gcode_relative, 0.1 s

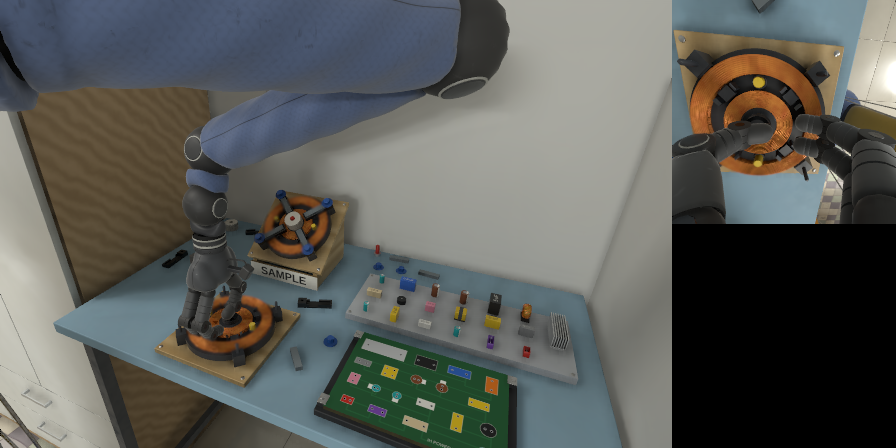R 481 -169 51, -4 -2 -100, -98 -18 4, 25, tips 0 -25 159, 15 22 160, -15 23 160. Base. Camera 87 -697 583, 76 48 -44, 54 -84 1

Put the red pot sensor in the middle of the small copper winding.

G91 G1 X-0.3 Y-0.5 Z2.3
